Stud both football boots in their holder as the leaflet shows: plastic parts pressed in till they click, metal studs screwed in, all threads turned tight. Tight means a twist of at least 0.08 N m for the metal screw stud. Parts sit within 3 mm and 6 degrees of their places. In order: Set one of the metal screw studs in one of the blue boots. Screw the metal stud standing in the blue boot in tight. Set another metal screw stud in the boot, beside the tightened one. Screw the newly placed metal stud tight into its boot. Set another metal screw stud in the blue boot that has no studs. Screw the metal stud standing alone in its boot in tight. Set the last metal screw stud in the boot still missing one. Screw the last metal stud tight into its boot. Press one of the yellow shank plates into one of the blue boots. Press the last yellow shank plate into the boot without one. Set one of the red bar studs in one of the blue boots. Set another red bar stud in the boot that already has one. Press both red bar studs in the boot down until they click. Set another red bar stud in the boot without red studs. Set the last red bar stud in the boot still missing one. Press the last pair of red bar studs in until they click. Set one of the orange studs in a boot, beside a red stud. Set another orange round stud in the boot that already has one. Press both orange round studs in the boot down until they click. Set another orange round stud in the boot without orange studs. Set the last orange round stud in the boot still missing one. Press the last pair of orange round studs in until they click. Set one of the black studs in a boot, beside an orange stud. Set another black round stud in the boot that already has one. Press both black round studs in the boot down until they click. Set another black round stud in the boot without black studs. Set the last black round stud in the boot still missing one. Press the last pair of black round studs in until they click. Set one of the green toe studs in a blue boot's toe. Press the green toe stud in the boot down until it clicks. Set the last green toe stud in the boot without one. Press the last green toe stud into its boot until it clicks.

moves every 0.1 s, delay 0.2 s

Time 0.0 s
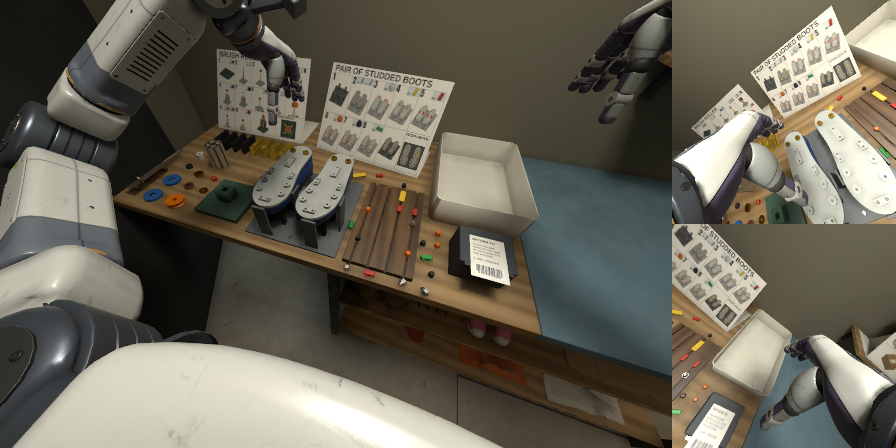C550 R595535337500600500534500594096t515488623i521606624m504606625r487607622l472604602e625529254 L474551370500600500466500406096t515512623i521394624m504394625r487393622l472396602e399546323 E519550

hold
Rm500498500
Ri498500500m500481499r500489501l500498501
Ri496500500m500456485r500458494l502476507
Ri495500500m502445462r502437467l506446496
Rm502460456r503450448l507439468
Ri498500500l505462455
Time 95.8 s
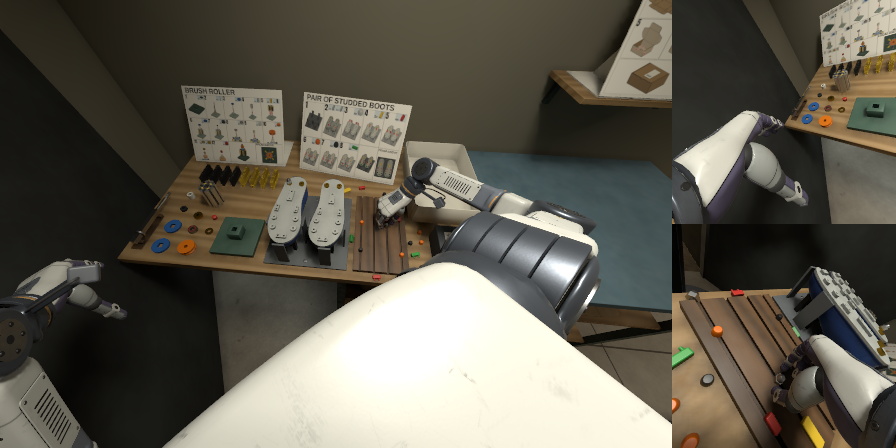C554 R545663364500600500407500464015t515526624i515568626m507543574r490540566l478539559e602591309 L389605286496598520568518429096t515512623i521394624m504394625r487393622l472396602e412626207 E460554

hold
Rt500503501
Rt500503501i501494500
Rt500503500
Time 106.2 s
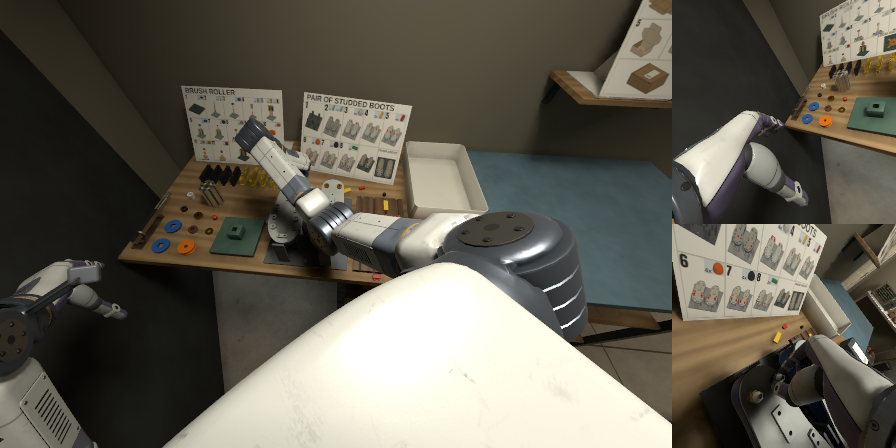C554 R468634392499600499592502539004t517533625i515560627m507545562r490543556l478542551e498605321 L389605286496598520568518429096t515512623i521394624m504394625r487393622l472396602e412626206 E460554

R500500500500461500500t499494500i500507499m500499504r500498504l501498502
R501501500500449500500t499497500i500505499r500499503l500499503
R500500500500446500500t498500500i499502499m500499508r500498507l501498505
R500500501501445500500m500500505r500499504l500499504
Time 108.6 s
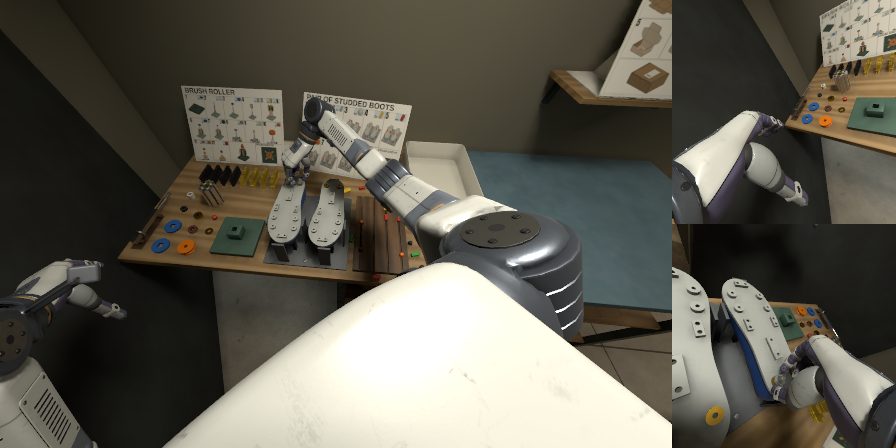C554 R468635392500600500415500447011t515528625i515566626m506543574r490540566l479539560e531594343 L389605286496598520568518429096t515512623i521394624m504394625r487393622l472396602e411626207 E460554

R500501501t500506500i501494500
Rt500500499i500496500
Rt500505498i501494498r500500499l500500499
Rt501510497i502490497m500500498r500500497l500500498
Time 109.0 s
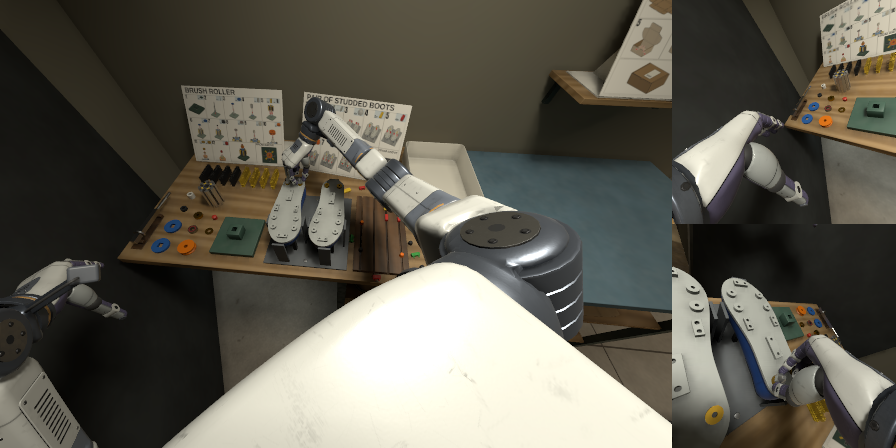C554 R468635392500600500415500447005t515532625i515561626m506543574r490540566l479539560e531594343 L389605286496598520568518429096t515512623i521394624m504394625r487393622l472396602e412626207 E460554

Rt501513496i502488495m500500497l501500497
Rm500500497r500500497
Rm500500497r500500497l501501497
Rm500500497r500500497
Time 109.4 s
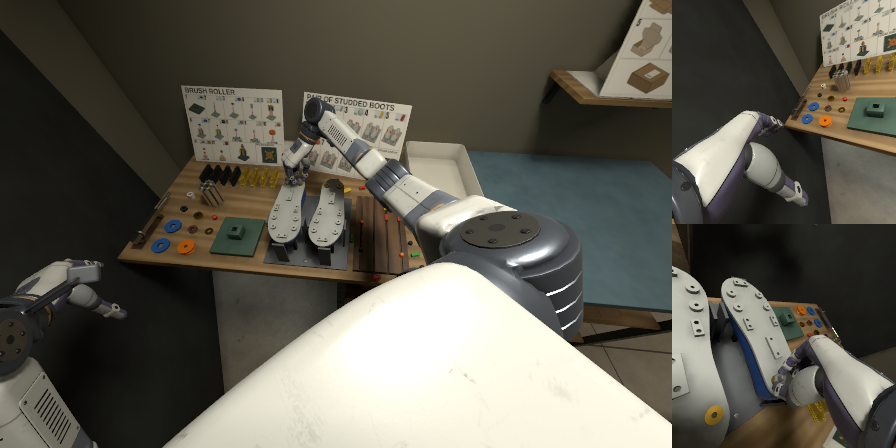C554 R468635392500600500415500447003t515533624i516560625m506543571r490540563l479539557e531594342 L389605286496598520568518429096t515512623i521394624m504394625r487393622l472396602e412626207 E460554

R500500501500511500500m500500497r500500497l500500498
R500500501500530500500m500500497r500500497l500500498
R501501500501546500500e533533478
R502500500501553500500m500500497r500501497l500501498
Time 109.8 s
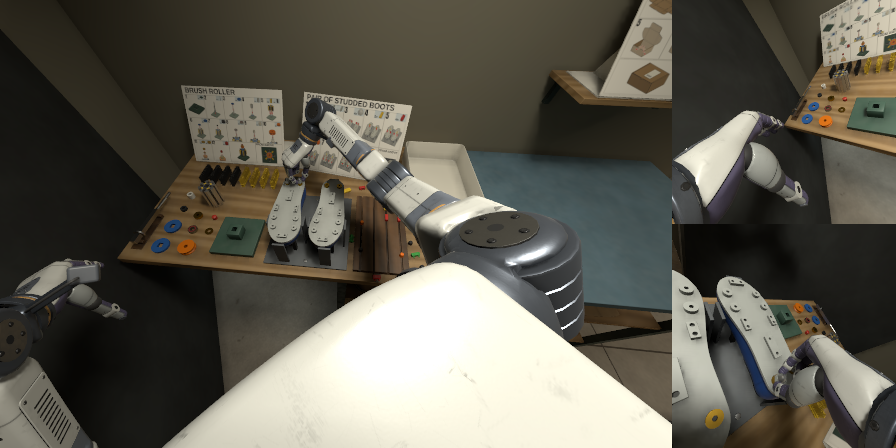C554 R468635392500600500411500455003t515534624i516560625m506544568r490540560l479539554e533595342 L389605286496598520568518429096t515512623i521394624m504394625r487393622l472396602e412626207 E460554

R502500500500555500500
R500500501500555500500t503511497m500500497
R499500501500554500500m500501498r499501499l500501499e505524477
R500500500501554501500
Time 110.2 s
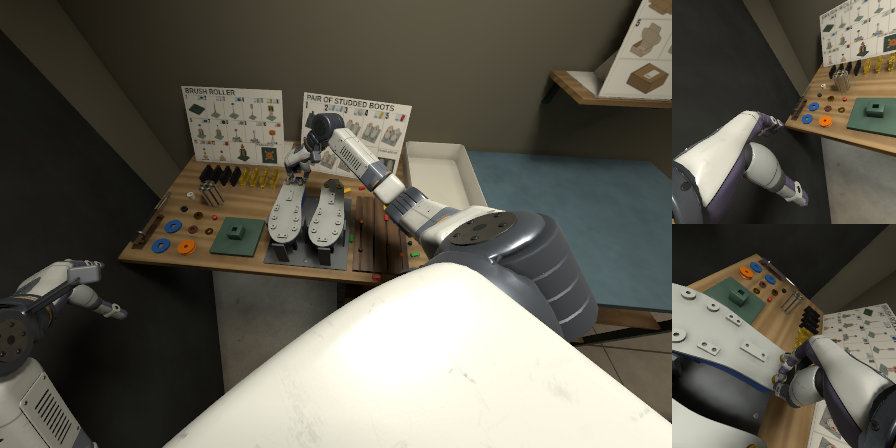C554 R468635392501600500403501524003t514534624i516560625m507544565r491541557l479540552e544607333 L389605286496598520568518429096t515512623i521394624m504394625r487393622l472396602e412626207 E460554

R501500500501554500500
R501500500501555500500i502489497m500501499r500502499l500501499
R500500500500555500500
R500500500500554499500
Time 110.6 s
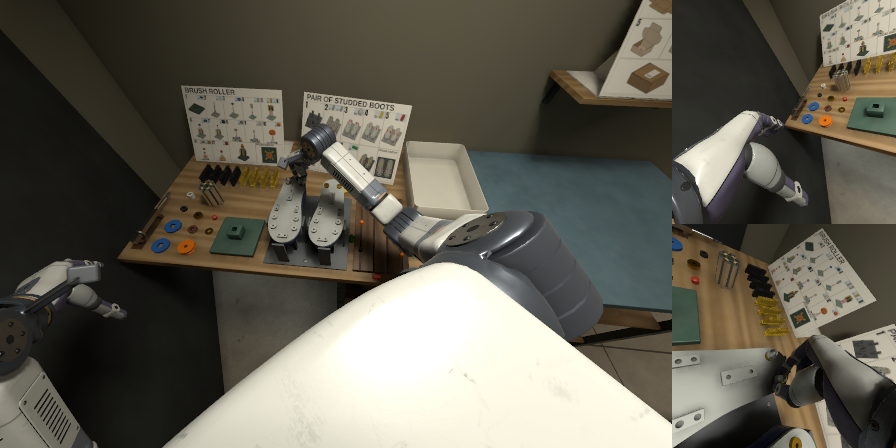C554 R468635392500600500443500582004t515534624i516560625m507545563r490541557l478541551e543615325 L389605286496598520568518429096t515512623i521394624m504394625r487393622l472396602e412626207 E460554

R499500500500554499500
R499500500500555499500
R500500500500555499500
R500500500499555499500
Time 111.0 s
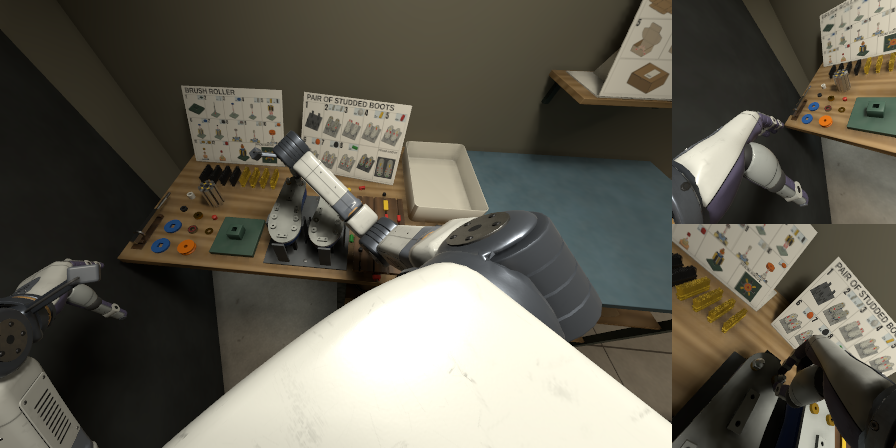C554 R468635392499600500512500599004t515533624i516559625m507546562r490543556l478542551e528619320 L389605286496598520568518429096t515512623i521394624m504394625r487393622l472396602e412626207 E460554

R500500499499555499500
R499500499499555499500
R499500499500544498500
R499500499500524498500
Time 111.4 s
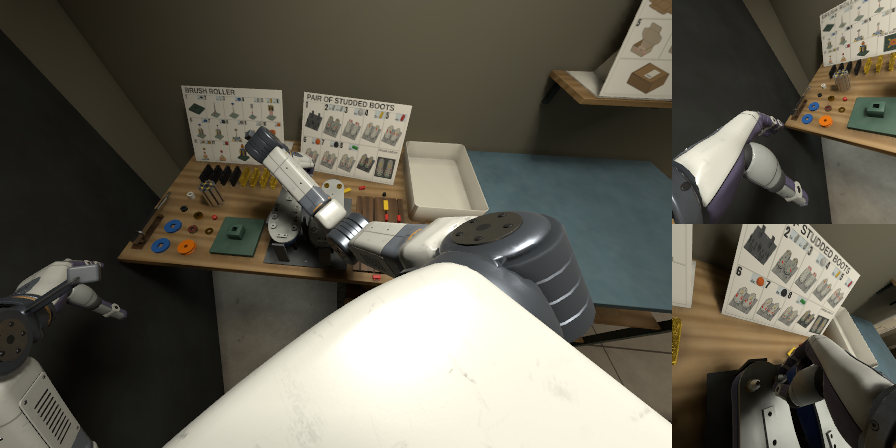C554 R469635392499600500576501565004t514533624i516559625m507546562r490543556l478542551e509613319 L389605286496598520568518429096t515512623i521394624m504394625r487393622l472396602e412626207 E460554

hold
hold
hold
Rt503509498i501492498
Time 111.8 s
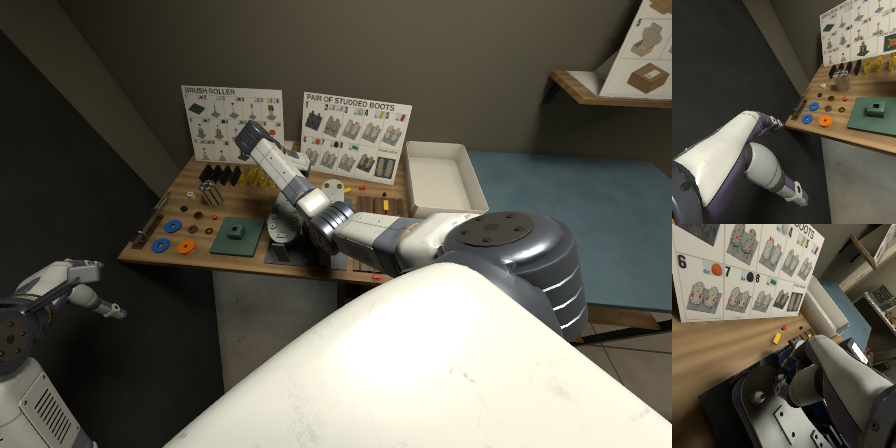C554 R469635392501600501592499539004t514534624i516559625m507546562r490543556l478542551e498605321 L389605286496598520568518429096t515512623i521394624m504394625r487393622l472396602e412626207 E460554

R500499500t501503499i500497499
Rt500499500i500501500e497500497
R500499500500496500500t500496500i500503500
R500499500500478501500t500496500i500504500
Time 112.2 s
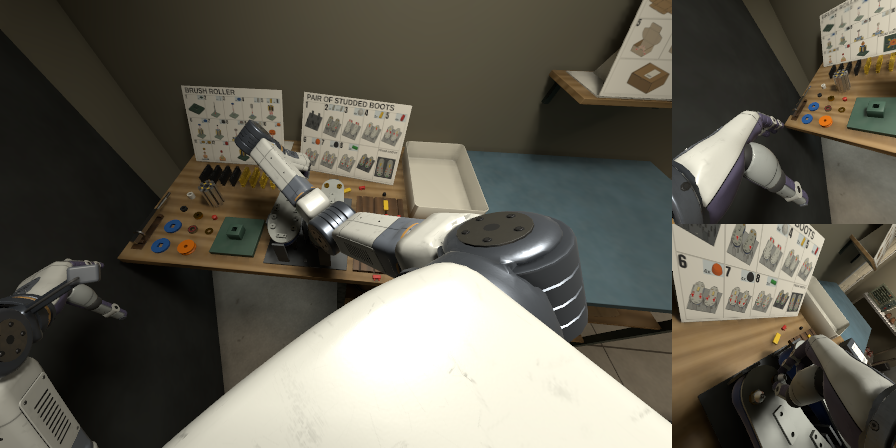C554 R469635392501600500592499539005t515533624i516560626m507546562r490543556l478542551e498605321 L389605286496598520568518429096t515512623i521394624m504394625r487393622l472396602e412626207 E460554

R500499500500457501500
R501500500500443500500
R501500500500440500500i499501500m500499505r500498504l500498504e555528497
R500500500500440500500m500499506r500499504l500499503e560518504
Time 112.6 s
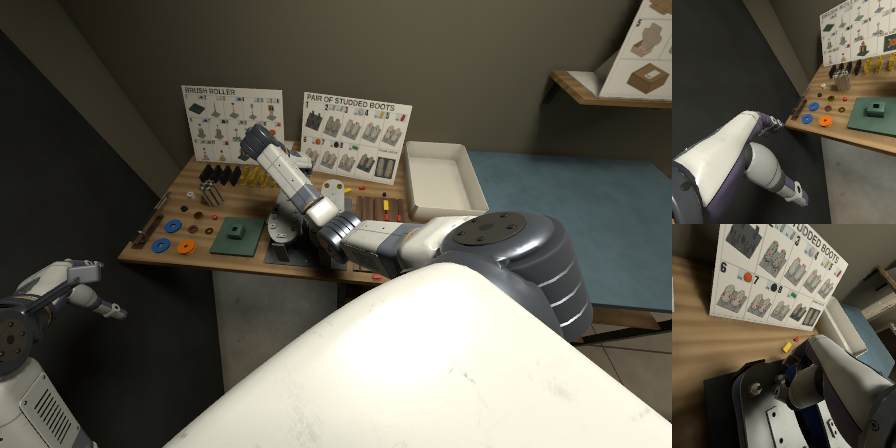C554 R469635392500600500572500570011t514529624i516564626m507546562r490543556l478542551e504611318 L389605286496598520568518429096t515512623i521394624m504394625r487393622l472396602e412626207 E460554

R500500500500440501500m500499504r500498507l501498506
R499500500499440501500m500498505r500500504l500500503
R500500500499440501500t501500500m500499504r500500503l500500503e555495516
R500499500500440501500m500499504r500500502l500500502
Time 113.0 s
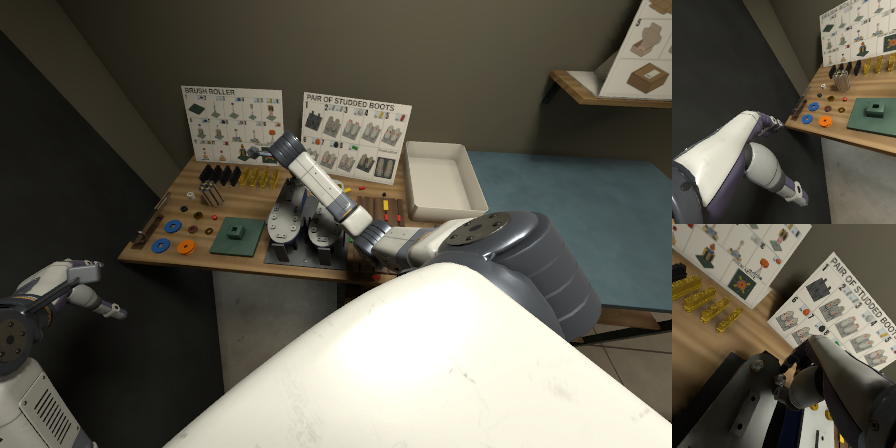C554 R468635392500600500500500600011t514529624i515565626m507544568r490541562l478540556e525619318 L389605286496598520568518429096t515512623i521394624m504394625r487393622l472396602e412626206 E460554

R501500500499440502500r500500502
R500499501499440502500m500500502
R500498502499441502500r500499501l501500501
R500499501499441502500m499501502r500499501
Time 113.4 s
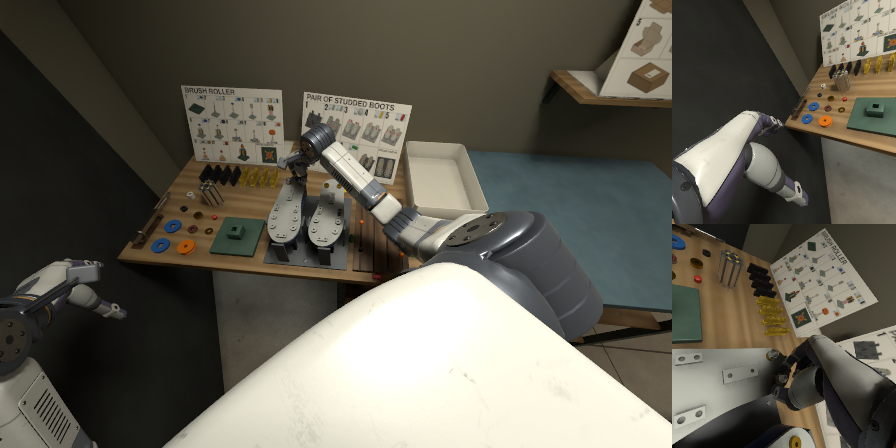C554 R468635392501600500421501561010t515529624i515565626m507542572r490541565l478540558e545613327 L389605286496598520568518429096t515512623i521394624m504394625r487393622l472396602e411626207 E460554

R500499501499441501500r500499501l500499501
R500499501499440501500l500499501
R500498501499444501500
R499498500499463502500
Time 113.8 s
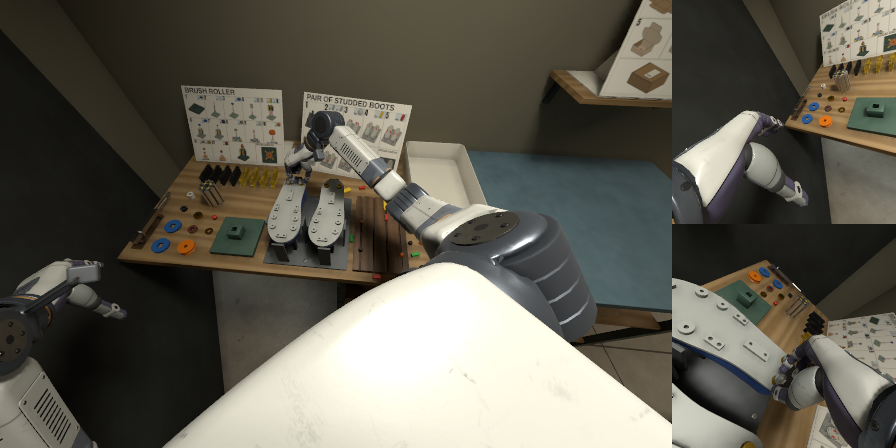C554 R468635392501600500400501496011t515529624i515565626m506543574r490540566l479539559e544605335 L389605286496598520568518429096t515512623i521394624m504394625r487393622l472396602e411626207 E460554

R499498500499483501500
hold
hold
hold
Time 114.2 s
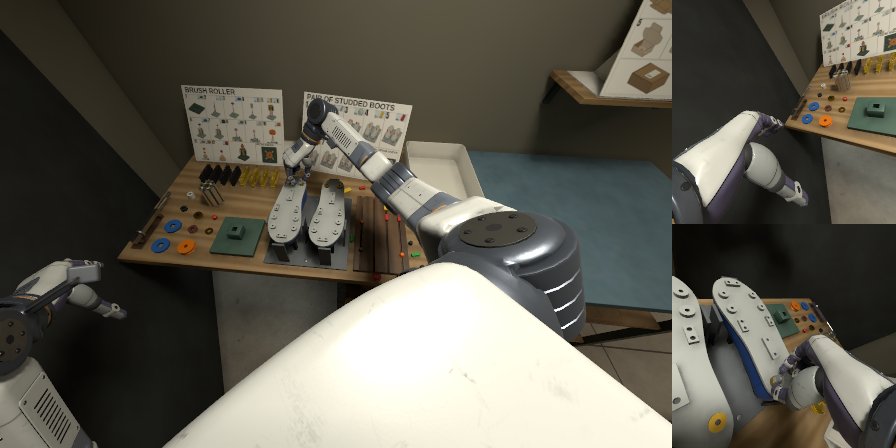C554 R468634392500600499411499454011t515529624i515565626m506543574r490540566l479539560e535595342 L389605286496598520568518429096t515512623i521394624m504394625r487393622l472396602e412626207 E460554

R500502500t500505500i500494500
R501502500
R501502500i501493500
R501502500500504500500t500499500i501493500
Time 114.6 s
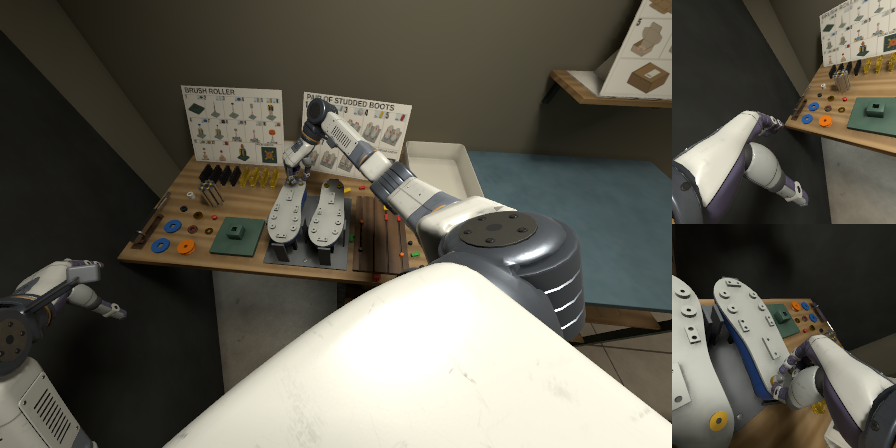C554 R468635392500600499411499454007t515531624i515562626m506543574r490540566l479539560e534595342 L389605286496598520568518429096t515512623i521394624m504394625r487393622l472396602e412626207 E460554

R501502500500522500500t500503499i501495498
R501502501500543499500t501509498i501492497m500500498r500501498l500500498e530529479
R501501501500557499500t501514496i501490496m501500497r500500497l501500497
R501500500501560500500t502513496r500500497
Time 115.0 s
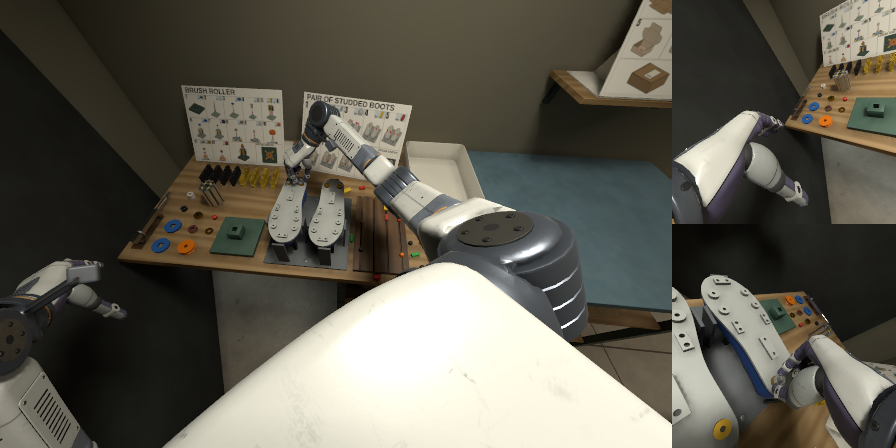C554 R469635392500600499404500471005t515531624i516558626m506544574r490540566l479539560e537598341 L389605286496598520568518429096t515512623i521394624m504394625r487393622l472396602e412626207 E460554

R500500500501560500500i502489496m500500497r500500497l501501497
R500500500501560500500t503510497m500500497r500500497e502525475
R499500500500560500500m500500497r500500497l500500498
R499500500500560500500t503511497m500500497r500500497l500500498
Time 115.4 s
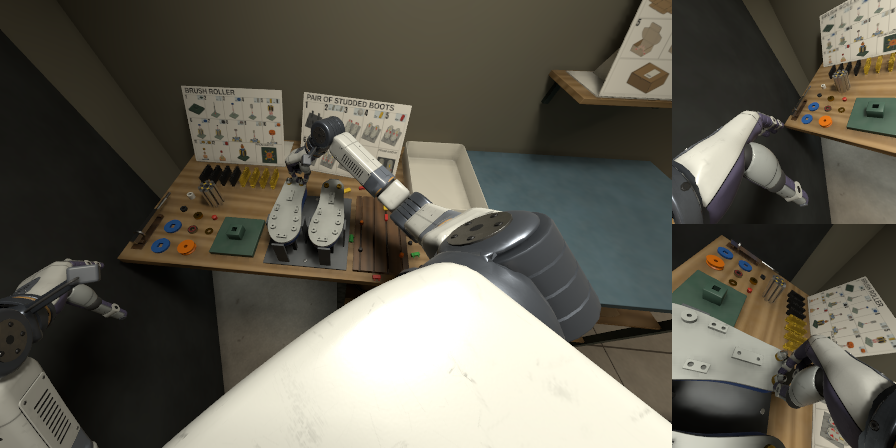C554 R469635392500600499412501548003t514533624i516559626m506544571r490540562l479539556e547609331 L389605286496598520568518429096t515512623i521394624m504394625r487393622l472396602e412626207 E460554

R499500500501559499500
R499500500501560499500m500500497r500501497l500501498
R499500500500560499500
R499500499500560499500t503511497m500500497l500501498
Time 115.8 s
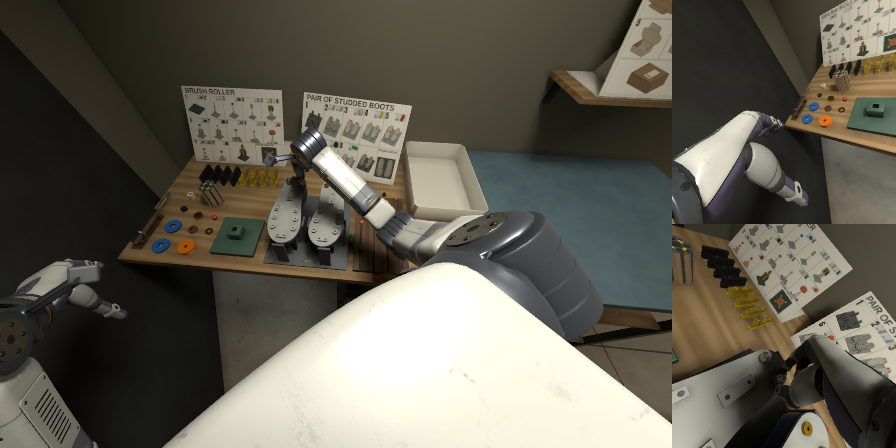C554 R469635392499600499473501596003t514533624i516558626m506544567r490540559l479540553e539617323 L389605286496598520568518429096t515512623i521394624m504394625r487393622l472396602e412626207 E460554

R499500499500560498500r499501499
R498500499500560498500
R498500499500557499500t504511497m500501498r499501499l500501499
R499500500500554499500
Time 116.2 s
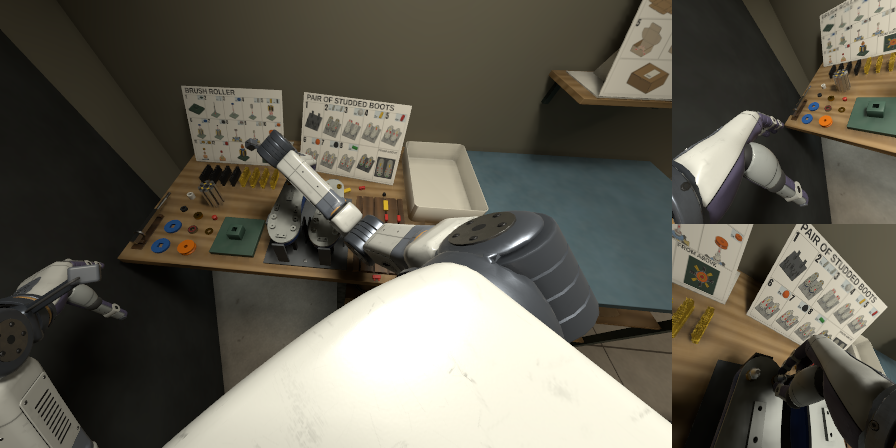C554 R469635392499600499551501586003t514533624i516558625m507544564r490541557l478541551e519617320 L389605286496598520568518429096t515512623i521394624m504394625r487393622l472396602e412626207 E460554

R499500499499538499500e460474502
R498500499499519499500
R499500499499505499500
hold
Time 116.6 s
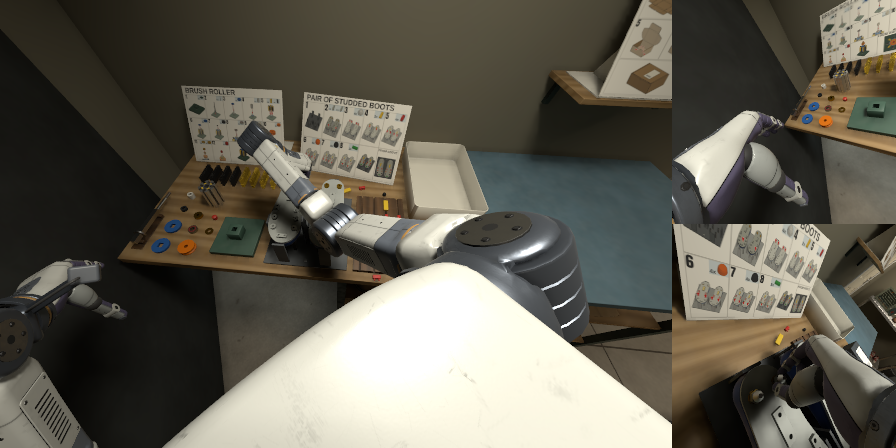C554 R469635392499600500591501540004t515533624i516558625m507545562r490542556l478542551e500607321 L389605286496598520568518429096t515512623i521394624m504394625r487393622l472396602e412626207 E460554

hold
Rt501508498i500493498r500501500
Rt500502500i500498500r500501500
R499499500t500498500i500501500r500499500
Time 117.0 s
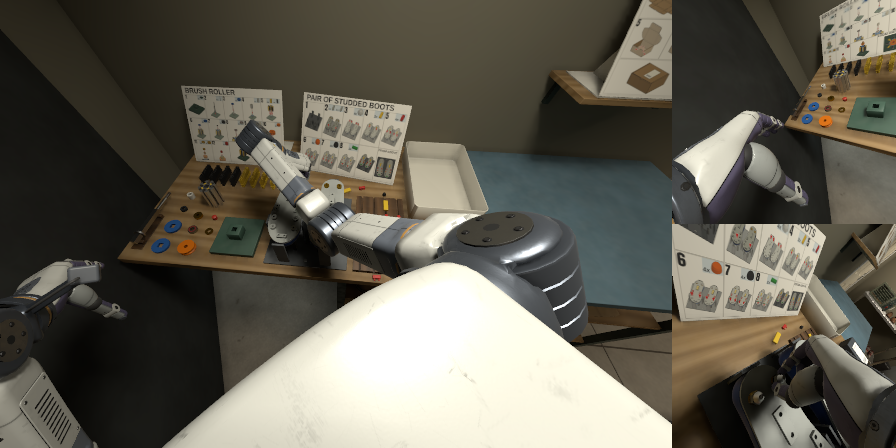C554 R469635392500600500592500539004t516533624i516558625m507545562r490542556l478542551e498606320 L389605286496598520568518429096t515512623i521394624m504394625r487393622l472396602e412626206 E460554

R500499500500496500500t500496500i500503500r500499500
R500499500500477500500t500496499i500504499
R500500500500456500500t500497500
R501500500500443500500t500499500i500503500m500500502r500500501l500499501
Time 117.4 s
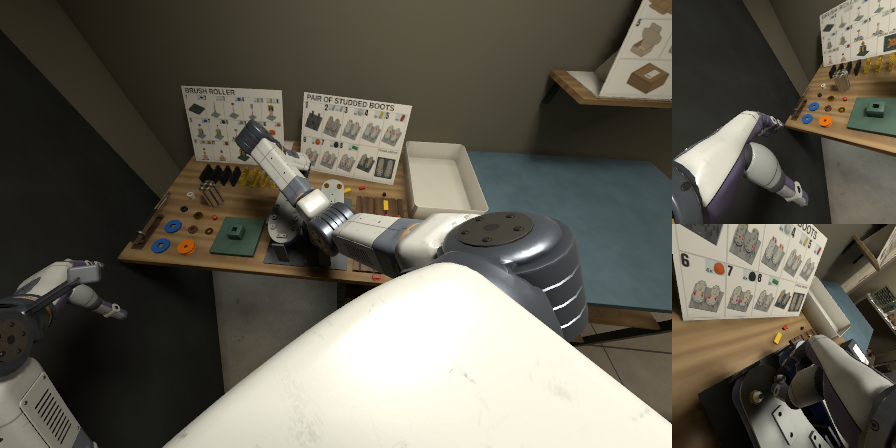C554 R468635392500600499590500543008t516530624i516561626m507545562r490542556l478542551e498606320 L389605286496598520568518429096t515512623i521394624m504394625r487393622l472396602e412626206 E460554

R501499500500440500500r500499504l501497503e553528496
R500499500500440501500i499501500m500499507r500499507l500499504e558519503
R499500500500439501500t499500500m500499504r500499506l501499503
R499500500500439501500m500499507r500500504l501500505e557502511
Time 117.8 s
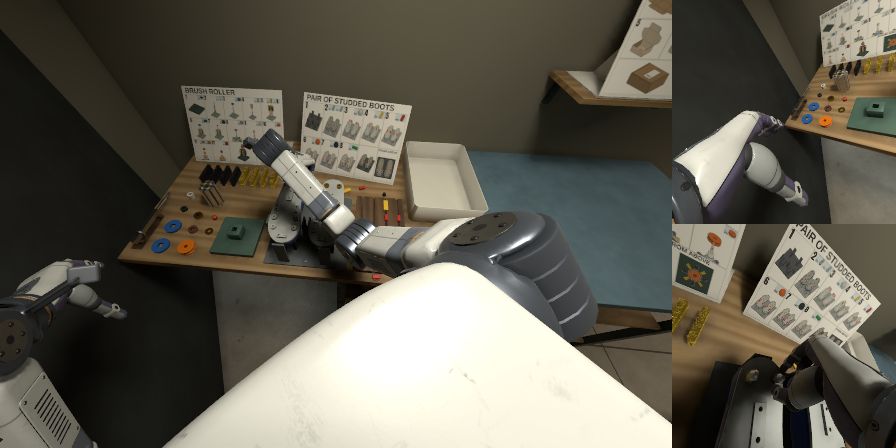C554 R468635392501600499537500593012t516528624i516565626m507545564r490541559l478540553e513617317 L389605286496598520568518429096t515512623i521394624m504394625r487393622l472396602e412626207 E460554

R500500500500439501500m500500505r500500502
R500499501499439501500m500500505r500500502l500500504e549486520
R500499501499440501500r500500502
R500499502499440502500
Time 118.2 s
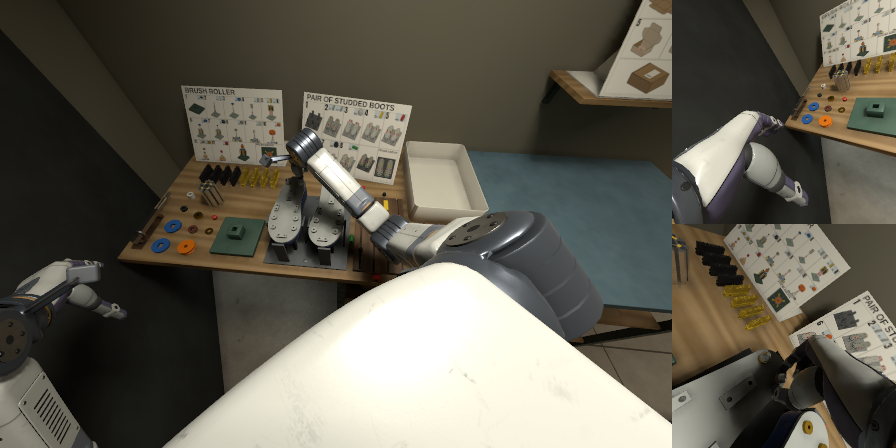C554 R468635392502600500448501585011t515528624i515565625m507543573r490540564l479539558e539617323 L389605286496598520568518429096t515512623i521394624m504394625r487393622l472396602e412626207 E460554

R500499501499439502500
R500499501499439502500
R500498501499439502500e480471526
R500499501498440501500
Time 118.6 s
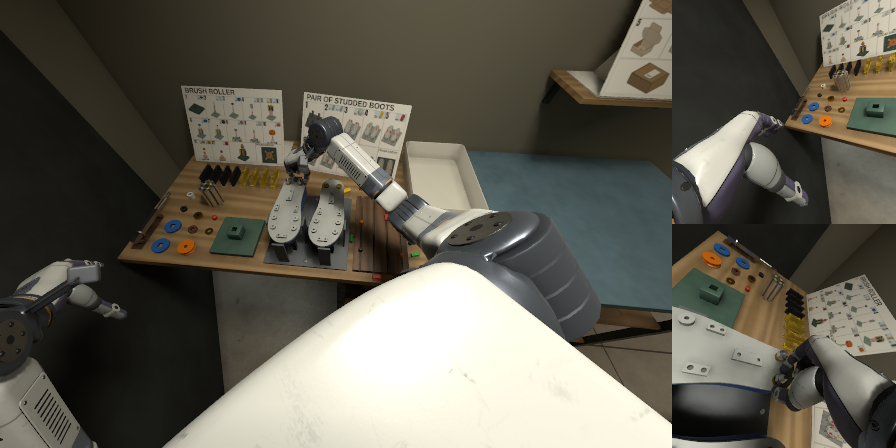C554 R468635392502600500405502531011t515528624i515565625m507543574r490540566l478539560e546610330 L389605286496598520568518429096t515512623i521394624m504394625r487393622l472396602e412626207 E460554

R499499501499443501500
R499498500499462501500
R500498500
hold
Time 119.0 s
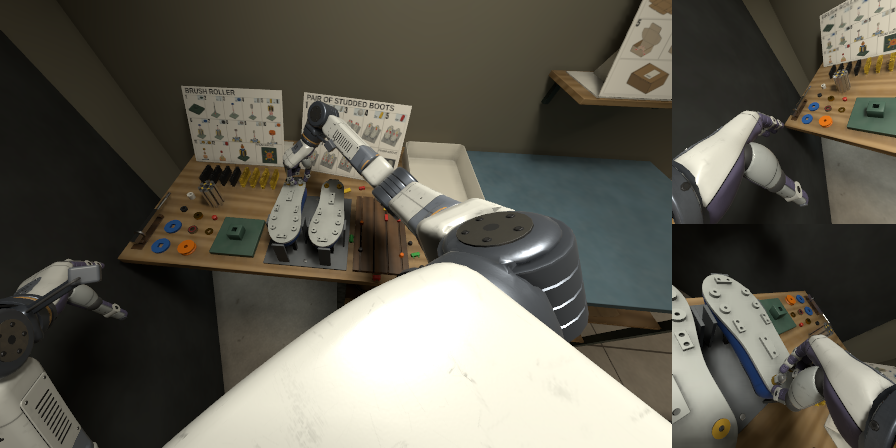C554 R468635392500600500410500456011t515528624i515565625m507543574r490540566l478539560e536598340 L389605286496598520568518429096t515512623i521394624m504394625r487393622l472396602e412626206 E460554

R501500500500500500500
hold
hold
Rt500505500i500495500
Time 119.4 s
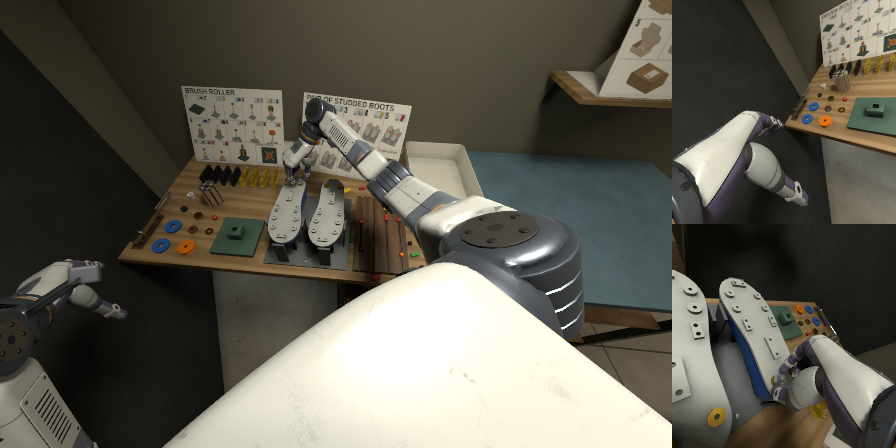C554 R468635392500600500414500449011t515528624i515565625m507543574r490540566l478539560e532595342 L389605286496598520568518429096t515512623i521394624m504394625r487393622l472396602e412626207 E460554

R500501501
Ri500495500
R500501501500504500500t500499500i501495500
R500501500500522500500t500501500i500498500
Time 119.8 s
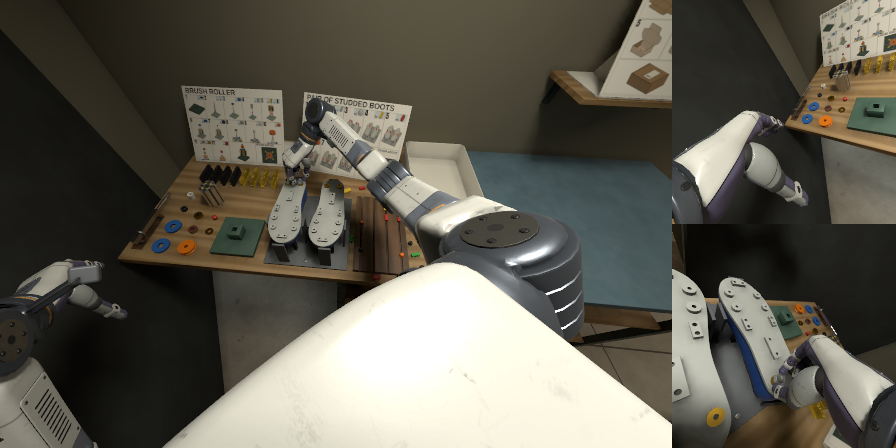C554 R468635392500600500414500449006t515531624i515561625m507543574r490540566l478539560e532595342 L389605286496598520568518429096t515512623i521394624m504394625r487393622l472396602e412626206 E460554

R500502500500544499500t501506498i501495498m500500499r500500499l501500499
R501501500500557500500t501512497i501492497m500500497r500500497l501500497
R501500500501560500500t502512496i502490496
R501500500501561500500t502511497m500500497r500500497l501500497e519529473
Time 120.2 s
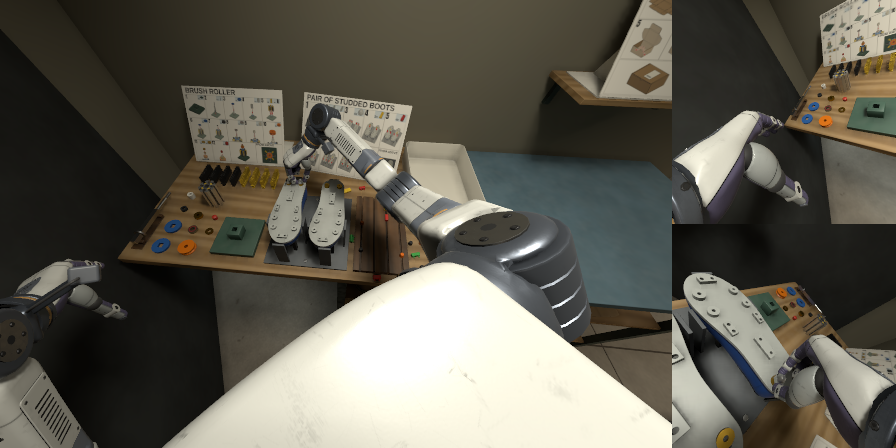C554 R468636392501600499401501485004t515532624i516559625m507544573r490540565l479539559e538600339 L389605286496598520568518429096t515512623i521394624m504394625r487393622l472396602e412626206 E461554

R500500500501561500500m500500497r500500497l500500498
R499499500501561501500m500500497l500500498
R499499499501560500500m500500497r500500497l500500498
R499500499501561500500
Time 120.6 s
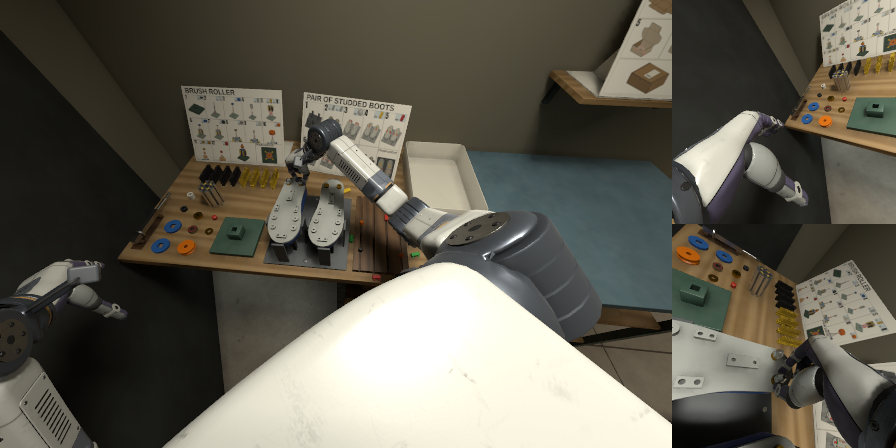C554 R468636392501600499421501561003t514533624i516559625m507544569r490540561l479540555e546611329 L389605286496598520568518429096t515512623i521394624m504394625r487393622l472396602e412626207 E460554

R499500500500561499500t503511497m500500497r500501497l500501498
R498500500500562499500
R498500500500561499500m500500497l500501498
R499500499500561498500
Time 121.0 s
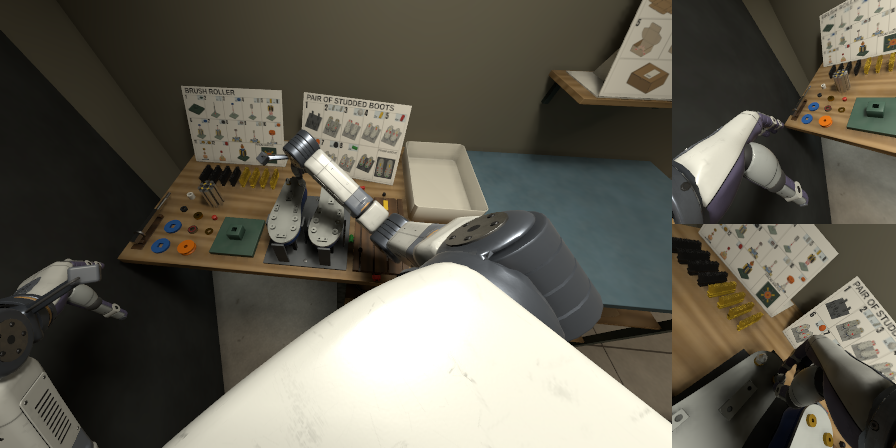C554 R468636393499600499490501600003t514533624i516559625m507544566r490541558l479540553e535618322 L389605286496598520568518429096t515512623i521394624m504394625r487393622l472396602e412626207 E460554

R499500499500560498500t503511497m500501498r500501499l500501499
R499500499500557498500
R499499500500554499500
R499499500499540499500i501491497r499501499e459473504
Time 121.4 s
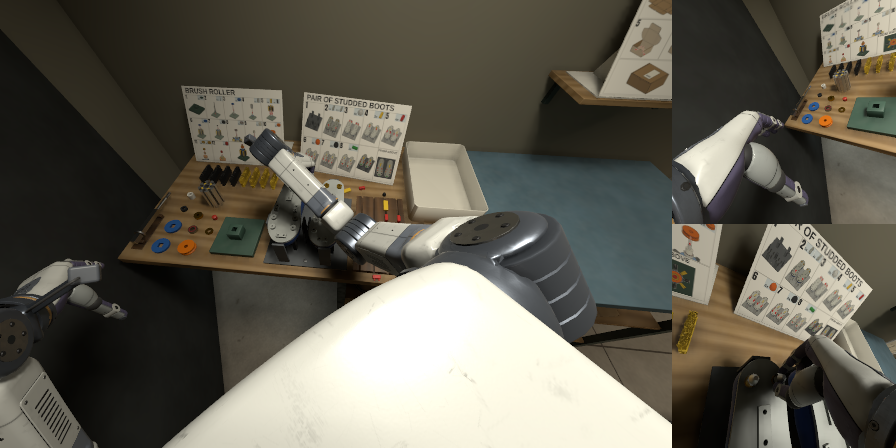C554 R468636392499600500572501570004t514533624i516558625m507545563r490542557l478541551e508613320 L389605286496598520568518429096t515512623i521394624m504394625r487393622l472396602e412626207 E460554

R499500500499520499500
hold
R500500500500501499500
hold
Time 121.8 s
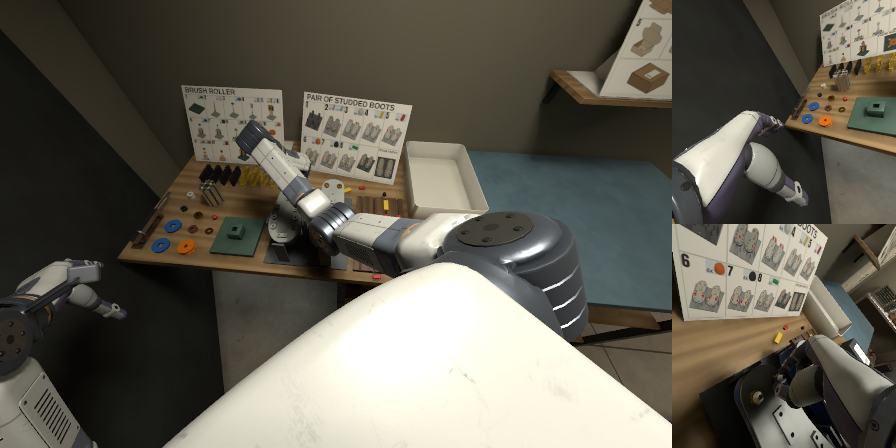C554 R469635392499600500592501540004t514533624i516559625m507545563r490542556l478542551e499606321 L389605286496598520568518429096t515512623i521394624m504394625r487393622l472396602e412626207 E460554

hold
R499499500t503508498i501494498
Rt501502500i500498500
R500498500t500498500i500501500
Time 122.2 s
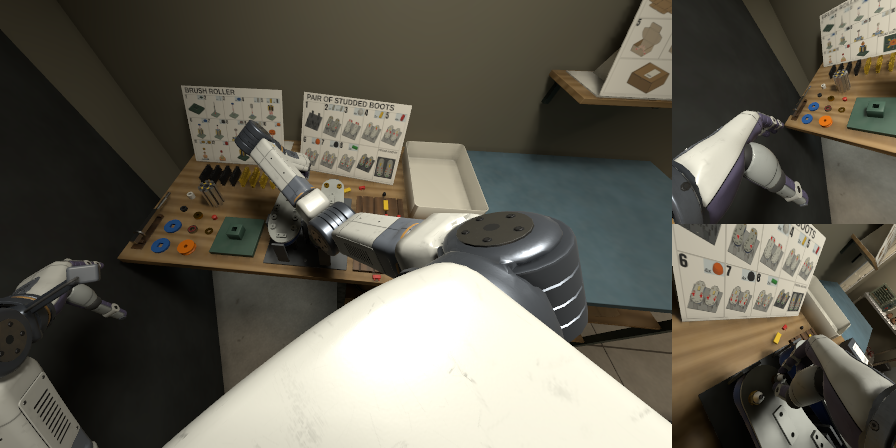C554 R468635392500600500592500539004t514533624i516559625m507545563r490542556l478542551e498605321 L389605286496598520568518429096t515512623i521394624m504394625r487393622l472396602e412626207 E460554

R500498500500496500500t500497500i500503500
R500499500500477500500t500497500
R500500500499456500500
R501500500499443500500i499502500m500500502r500498502l500499502
